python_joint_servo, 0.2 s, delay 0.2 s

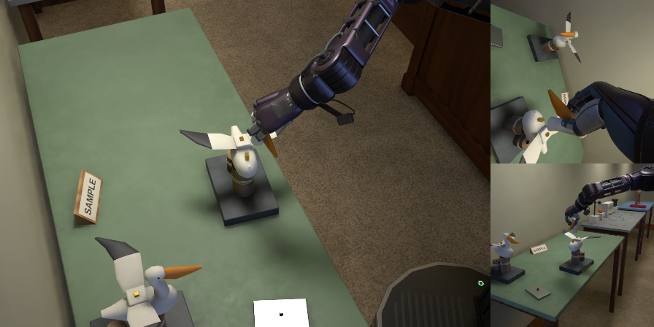R joints 104 13 -110 83 59 -57 34, 623 20 1086, 32 -38 -87, 75 66 -1, 8, tips 13 28 104, 20 49 105, 5 48 105, -8 36 47, -18 35 43. Torso joints 731. Base. Camera 571 765 1875, 8 -64 -76, -99 -12 0
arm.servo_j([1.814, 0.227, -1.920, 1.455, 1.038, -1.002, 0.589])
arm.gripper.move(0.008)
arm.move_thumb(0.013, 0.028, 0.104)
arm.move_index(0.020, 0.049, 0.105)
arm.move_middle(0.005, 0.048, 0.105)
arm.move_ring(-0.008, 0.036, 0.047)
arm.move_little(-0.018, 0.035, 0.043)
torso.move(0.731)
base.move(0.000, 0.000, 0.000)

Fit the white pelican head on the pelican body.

arm.servo_j([1.775, 0.106, -1.921, 1.256, 1.049, -1.155, 0.723])
arm.gripper.move(0.000)
arm.move_thumb(0.018, 0.054, 0.092)
arm.move_index(0.017, 0.036, 0.100)
arm.move_middle(0.004, 0.034, 0.097)
arm.move_ring(-0.009, 0.036, 0.047)
